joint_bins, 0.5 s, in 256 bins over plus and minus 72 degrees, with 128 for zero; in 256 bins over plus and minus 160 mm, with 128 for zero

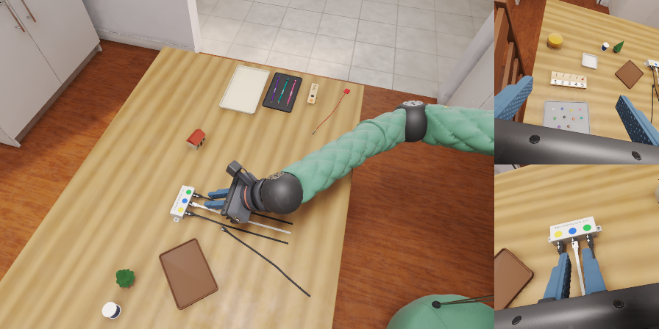R joints 52 33 -55 99 -164 74 57, 955 -160 63, 80 -6 -60, -8 -100 0, 17. L joints 59 71 -46 124 62 -64 -139, 760 366 286, 74 -23 -63, -21 -97 9, 110. Torso joints 566. Camera 796 167 769, 11 -53 -84, -98 -21 0

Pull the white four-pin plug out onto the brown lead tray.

128 127 128 125 128 126 128 39 128 128 128 128 128 128 128 255 128
